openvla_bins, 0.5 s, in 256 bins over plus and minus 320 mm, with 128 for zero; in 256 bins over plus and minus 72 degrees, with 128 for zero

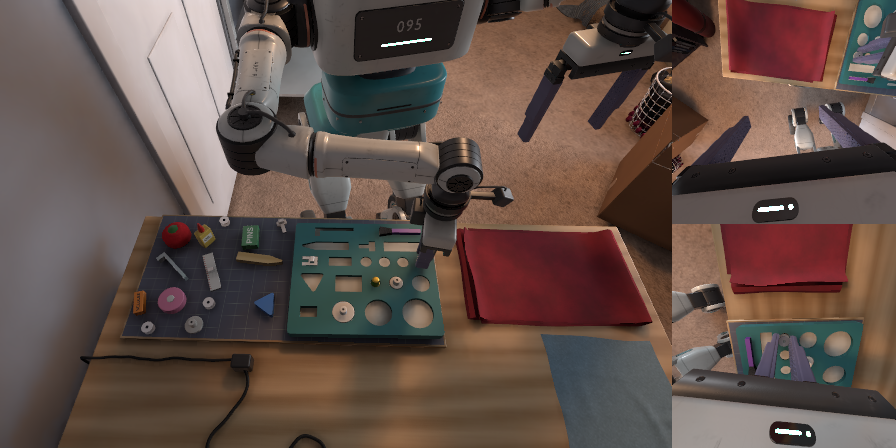R 171 63 742, 0 56 83, -20 81 -55, 19. L 394 -170 660, 0 56 83, -97 19 -13, 128. Camera 702, 0 -56 -83

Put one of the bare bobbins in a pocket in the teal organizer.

128 129 129 128 128 128 26 128 128 128 128 128 128 255
